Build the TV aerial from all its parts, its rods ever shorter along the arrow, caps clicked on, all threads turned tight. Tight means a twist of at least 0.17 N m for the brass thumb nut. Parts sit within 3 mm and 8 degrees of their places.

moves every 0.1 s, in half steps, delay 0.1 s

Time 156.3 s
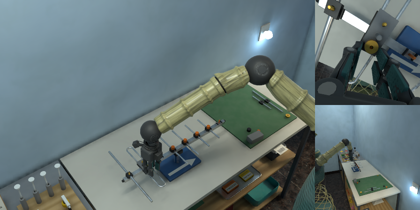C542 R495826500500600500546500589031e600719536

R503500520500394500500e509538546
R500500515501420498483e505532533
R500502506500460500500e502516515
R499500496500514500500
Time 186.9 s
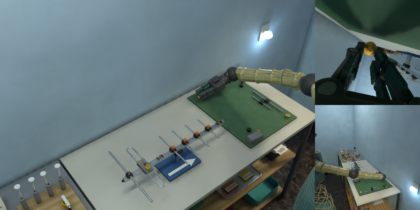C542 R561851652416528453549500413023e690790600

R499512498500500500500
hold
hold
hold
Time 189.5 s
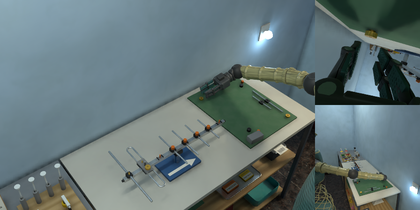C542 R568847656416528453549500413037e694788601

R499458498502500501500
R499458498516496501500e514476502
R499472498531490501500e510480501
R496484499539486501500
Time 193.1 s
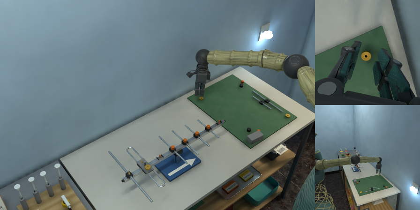C542 R558845654498600499500501600037e659757594

hold
hold
R499516498500500500500
R497532497
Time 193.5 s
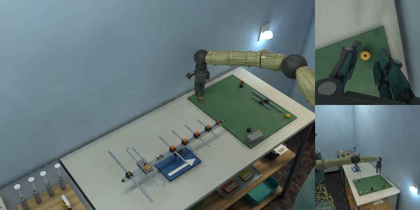C542 R558845654500600500497500600037e659758594

R496538499
R498532499
R501528498
R501524498e499522504
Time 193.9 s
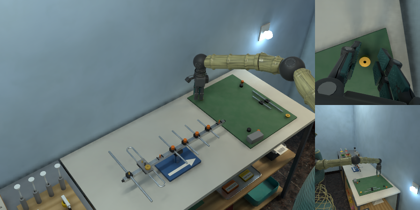C542 R558853654500600500497500600037e657761594

R500516500e499514502
Re500502500
R499496498
R499496496500500500463
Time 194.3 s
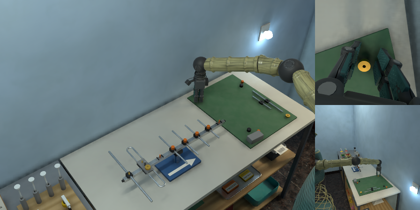C542 R558856654500600500497500600037e657763594

hold
hold
hold
hold
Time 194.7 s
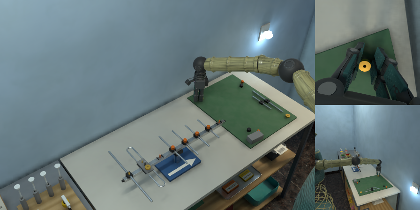C542 R558856654500600500497500600023e657763594

hold
R499478498
R496458493
R482450470
R466458444e495472494
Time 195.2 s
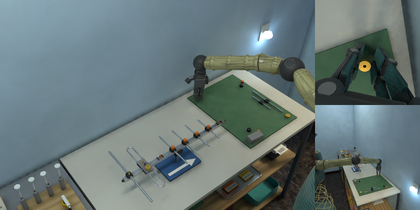C542 R557850652500600500497500600023e657758594

R453466426e490472491
R447472416e481472488
R447472412e477472487
R445472409e471474485
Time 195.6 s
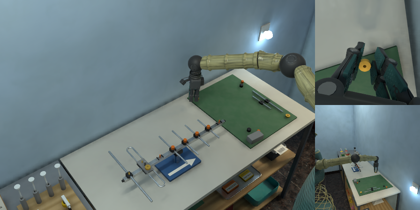C542 R547843636500600500497500600023e654752591

R445472411e470474483
R446472413e468476482
R447474412e468478480
R447474412e462480479
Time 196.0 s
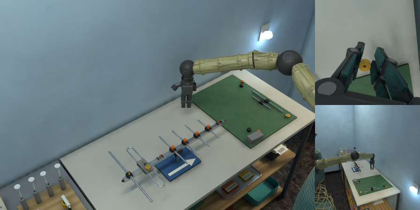C542 R535837616500600500497500600023e647746587

R446474413e459480476
R445472411e458478473
R447474412e458478471
R447472412e455482470
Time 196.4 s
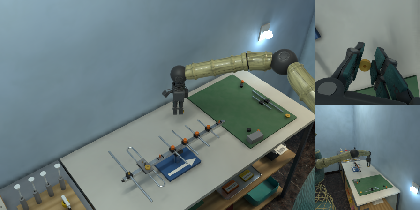C542 R523831596500600500497500600023e637741581

R447472412e453482468
R447474412e452482465
R446474413e452486463
R446474413e451488461
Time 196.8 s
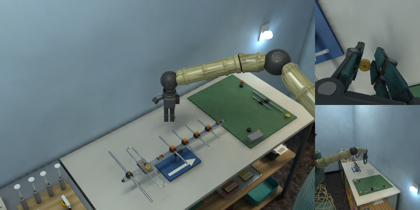C542 R511826577500600500497500600023e627738573

R447474412e450488458
R447474412e448488456
R445476411e447492453
R445478411e448492449
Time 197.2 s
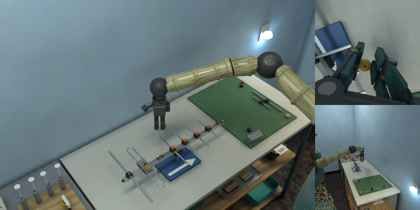C542 R499820557500600500497500600023e615735563

R447480410e449494448
R447480412e449500448
R445482409e448502443
R445486411e445504438
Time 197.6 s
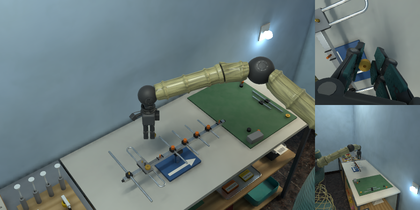C542 R487816537500600500497500600023e603735551

R447490412e448506437
R449492416e451508438
R461494434e461508449
R474498455e475508466
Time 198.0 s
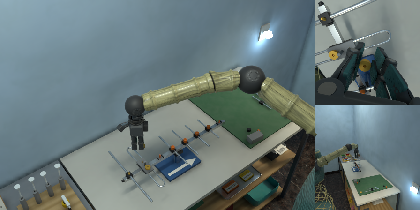C542 R476814518501600500497500600023e592737537

R488500478
R496500493
hold
hold
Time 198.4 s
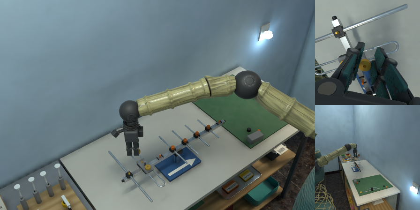C542 R473814514500600500497500600023e591737535

hold
hold
R501500502
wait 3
R509510492
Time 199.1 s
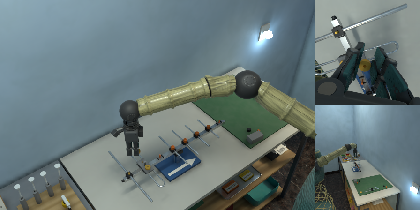C542 R473814514500600500497500600023e591737535

R517524486
R521532485
R518534487
R513528491
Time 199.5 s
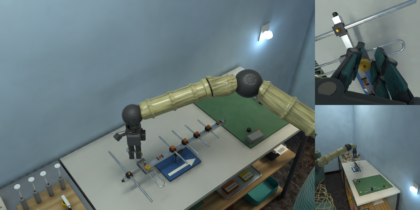C542 R477819512500600500497500600023e593737538

R506522495500500500500e500510506
R501516498e500514506
R500512500
R500512500
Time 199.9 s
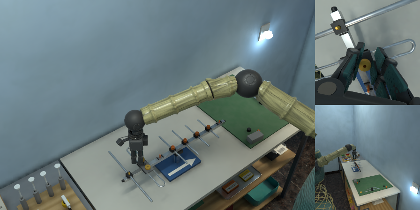C542 R478824511500600500497500600023e592739539

R500514500
R500508500
hold
hold
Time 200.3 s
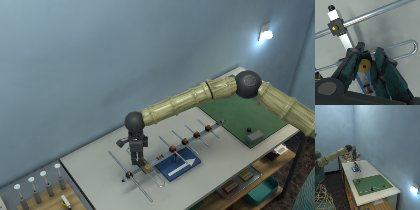C542 R478826511500600500497500600023e592740539

R500504506500542500500
R502504513500584500500e502482492
R504504514502596501500e504480493
R507502512502598501500e505474491
